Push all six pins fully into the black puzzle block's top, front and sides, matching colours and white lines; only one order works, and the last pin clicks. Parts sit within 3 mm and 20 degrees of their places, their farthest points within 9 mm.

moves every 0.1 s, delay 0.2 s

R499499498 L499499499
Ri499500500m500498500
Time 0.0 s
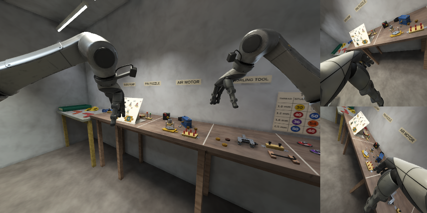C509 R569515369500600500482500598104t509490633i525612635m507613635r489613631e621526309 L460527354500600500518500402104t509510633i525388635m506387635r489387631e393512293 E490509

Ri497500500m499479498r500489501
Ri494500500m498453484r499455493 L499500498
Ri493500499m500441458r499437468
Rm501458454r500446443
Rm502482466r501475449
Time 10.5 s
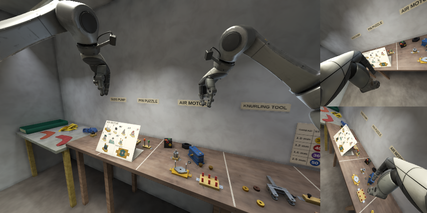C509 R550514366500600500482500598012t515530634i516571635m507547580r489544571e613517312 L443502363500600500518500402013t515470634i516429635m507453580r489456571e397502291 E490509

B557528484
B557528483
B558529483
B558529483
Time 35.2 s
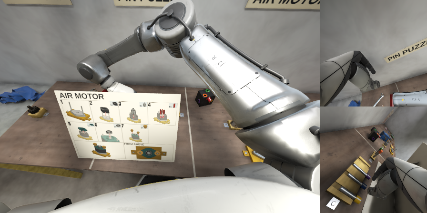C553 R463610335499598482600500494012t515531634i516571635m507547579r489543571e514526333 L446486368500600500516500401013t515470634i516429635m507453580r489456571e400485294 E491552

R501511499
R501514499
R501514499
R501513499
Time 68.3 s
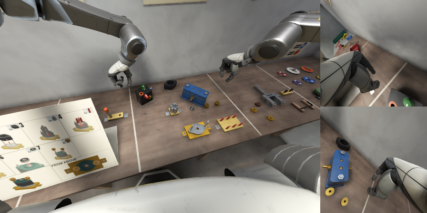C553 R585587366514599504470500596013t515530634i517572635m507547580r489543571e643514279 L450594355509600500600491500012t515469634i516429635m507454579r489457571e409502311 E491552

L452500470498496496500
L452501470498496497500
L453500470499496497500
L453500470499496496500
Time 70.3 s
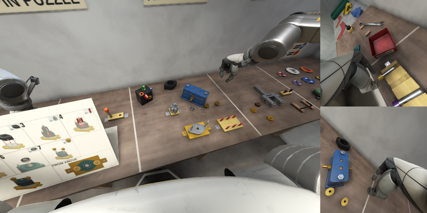C553 R585588367514599504470500596013t515530634i517572635m507547580r489543571e643514280 L376611308532595500592469525012t515469634i516429635m507453580r489457571e353515245 E491552

hold
hold
hold
L501499500
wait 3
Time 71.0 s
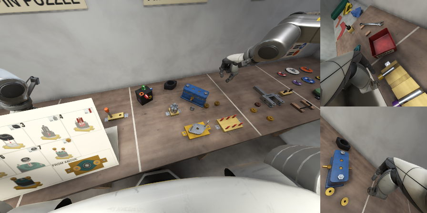C553 R585587367514599504470500596013t515530634i517572635m507547580r489543571e643514280 L376610309532595500592469525012t515469634i516429635m507453580r489457571e353514245 E491552

L500503499
L500506499
L500511499
L500515499
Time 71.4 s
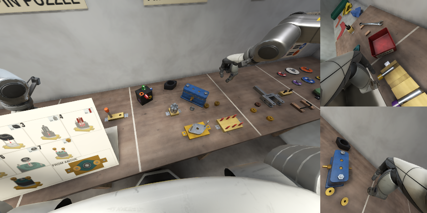C553 R585587367514599504470500596013t515530634i517572635m507547580r489543571e643514280 L376612309532595500592469525012t515469634i516429635m507453580r489457571e353515246 E491552

L500515499
L500512499
L500510498
L500509498500500500500
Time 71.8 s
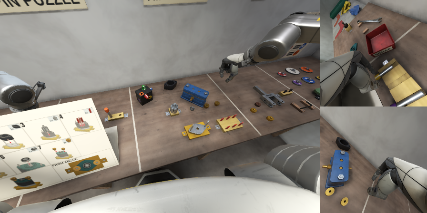C553 R585588367514599504470500596013t515530634i517572635m507547580r489543571e643514280 L376618309532595500592469525012t515469634i516429635m507453580r489457571e353516249 E491552

L500507499
L500504500
hold
L501500499
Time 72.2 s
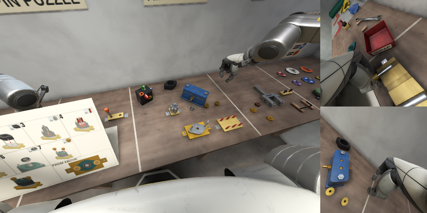C553 R585587367514599504470500596013t515530634i517572635m507547580r489543571e643514280 L376621309532595499592469525012t515469634i516429635m507453580r489457571e353517251 E491552

Li500501500
Lt500497500i500504500
Lt501493501
Lt500497500i500504500
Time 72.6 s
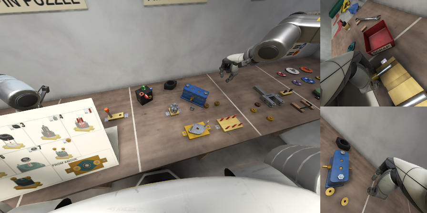C553 R585587367514599504470500596013t515530634i517572635m507547580r489543571e643514280 L377622309532595500592469525011t515469634i516430635m507453580r489457571e353517251 E491552

Lt500497500i500504500
Li500501500
Lt501492498i501506498m500500499r500500499
Lt501485496i502512496m500500497r500500497
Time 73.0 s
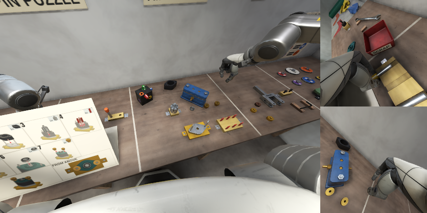C553 R585587367514599504470500596013t515530634i517572635m507547580r489543571e643514280 L377622309532595500592469525006t516465634i517433636m507453580r489457571e353517251 E491552

Lt502482494i503516494
Lt502483494m500500496r500500497
Lt501483494i502516494m500500497r500500497
Lt501484495m500500497r500500497
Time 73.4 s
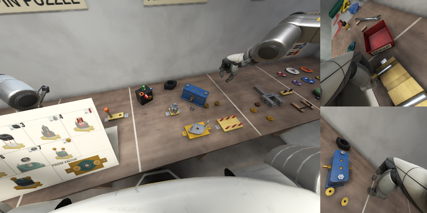C553 R585587367514599504470500596013t515530634i517572635m507547580r489543571e643514280 L377622309532595500592469525003t516463634i517434635m507453576r489456567e353517251 E491552

Lt501484495m500500497r500500497
L500498499t502483495m500500497r500499497
L500494499t502483494m500500497r500499497
L500488499t502483494m500500497r500499497
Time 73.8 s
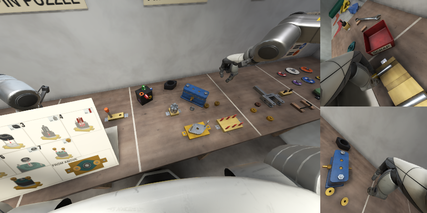C553 R585587367514599504470500596013t515530634i517572635m507547580r489543571e643514280 L377622309532595500592469525003t516463634i517435635m507453573r489456564e353517251 E491552

L501477499t502483494m500500497r500499498
L504468500500499500500t502483494m500499497
L511464502500498500500t502484494r500498499
L519464504500497500500t502484494e506487504
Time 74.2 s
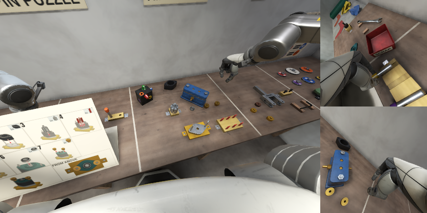C553 R585587367514599504470500596013t515530634i517572635m507547580r489543571e643514280 L378611309532595500592469526003t516463634i517434635m507452568r489455561e353515247 E491552

L531470508500496500500t502484494
L541479511499495500500t502483495
L546489512499494500500t502483495
L549495512500494500500t502483495
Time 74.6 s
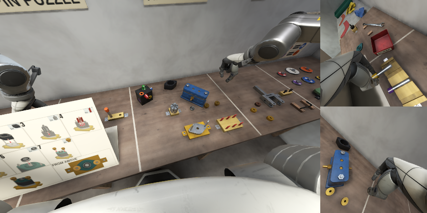C553 R585587367514599504470500596013t515530634i517572635m507547580r489543571e643514280 L392599313531595502590470532004t516463634i517435635m507452568r489453560e356510253 E491552

L551498512500493499500t502483494e522491547
L551499513500493499500t502483494e525491547
L550500513500494499500t502483494e527494546
L550500513501494499500t501484494e529496544
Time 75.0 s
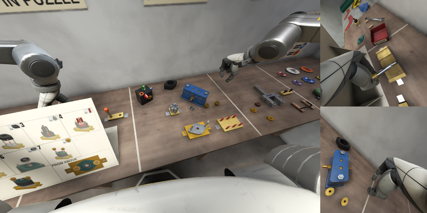C553 R585587367514599504470500596013t515530634i517572635m507547580r489543571e643514279 L414599319531595505586470541004t516463634i517434635m507452568r489453560e365506272 E491552

L550499513501494499500t501484494
L551499513500495499500t501484494
L550500513500495499500t501483494
L550500513501495499500t501483495e539500536
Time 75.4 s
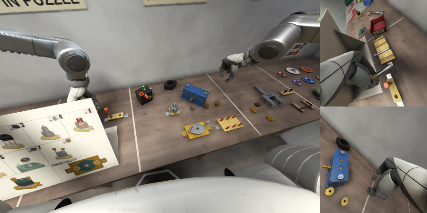C553 R585587367514599504470500596013t515530634i517572635m507547580r489543571e643514279 L433599325530595508583470547004t516463634i517434635m507452568r489453560e378504290 E491552

L550500513501496499500t501483495
L550499513500496499500t501483495
L550499513500497499500t502483494
L549500513501498499500t502483494e543504525
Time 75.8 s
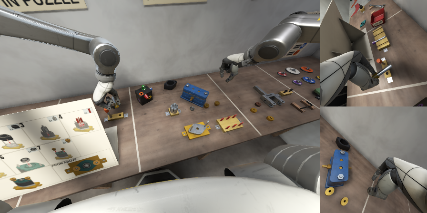C553 R585587367514599504470500596013t515530634i517572635m507547580r489543571e643514279 L454599331529595510580470553004t516463634i517434635m507452568r489453560e395505305 E491552

L549500513501498499500t502483494e544503522
L549499514501497499500t501484494
L549500513t501484494
L547503513501498499500t501483494
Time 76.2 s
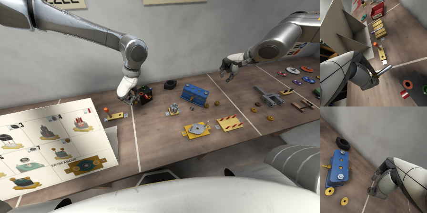C553 R585587366514599504470500596013t515530634i517572635m507547580r489543571e643514279 L479599338529595511577470556004t516463634i517434635m507452568r489453560e414506315 E491552

L544510512501498499500t501483494
L538518510501497499500t501483494
L524528507t501483494
L509536504501498499500t501483494
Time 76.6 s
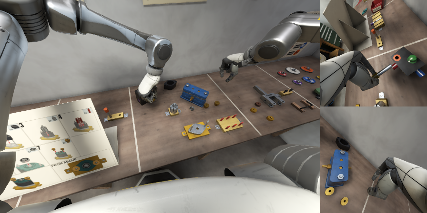C553 R584587366514599504470500596013t515530634i517572635m507547580r489543571e642514279 L495603342528595512576470558004t516463634i517434635m507452568r489453560e431513321 E491552

L498534505t501483494
L493525506t501483494e501515504
L493514506t501483494
L494506504t501483494
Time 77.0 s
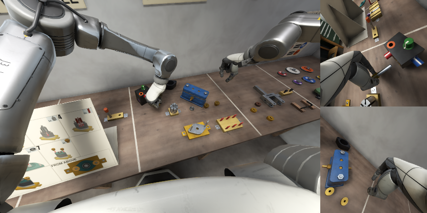C553 R584587366514599504470500596013t515530634i517572635m507547580r489543571e642514279 L497617345529595513574469560004t516463634i517434635m507452568r489453560e435521324 E491552

L497501502t501483494
Lt501483494
Lt501483494
L499499499t501483494
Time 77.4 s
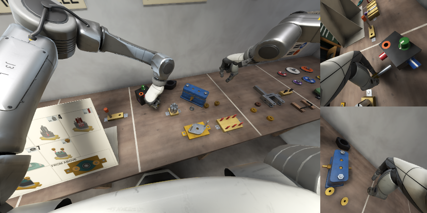C553 R584587366514599504470500596013t515530634i517572635m507547580r489543571e642514279 L496619346529595513574469559004t516463634i517434635m507452568r489453560e435523325 E491552

Lt501483494
Lt501483494
L498499499t501483494
L498499498t501483494
Lt501483494
Lt501483494
Lt501483494
Lt501483494
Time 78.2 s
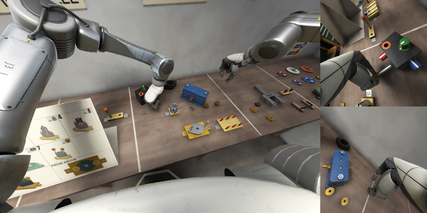C553 R584587366514599504470500596013t515530634i517572635m507547580r489543571e642514279 L495619346529595513574469559004t516463634i517434635m507452568r489453560e434522325 E491552

L499499500t501483494
L498499502t501483494
L496499503t501483494
L496499503t501483494
L496499503t501483494
L496499503t501483494
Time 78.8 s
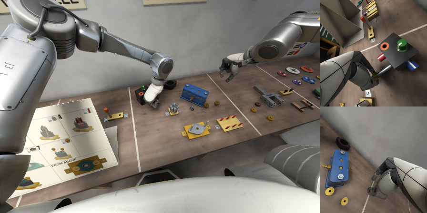C553 R584587366514599504470500596013t515530634i517572635m507547580r489543571e642514279 L495619348529595513574469559004t516463634i517434635m507452568r489453560e434523325 E491552

L496499502t501483494
L496499502t501483494
L496499502t501483494
Lt501483494
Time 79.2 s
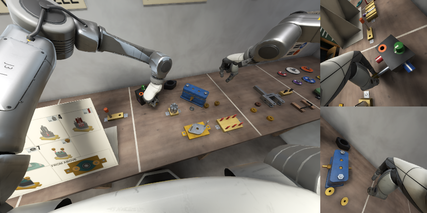C553 R584587366514599504470500596013t515530634i517572635m507547580r489543571e642514279 L493619349529595513574469559004t516463634i517434635m507452568r489453560e433523325 E491552

Lt501483494
Lt501483494
Lt501483494
L498499500t501483494
L497499502t501483494
L495499503t501483494
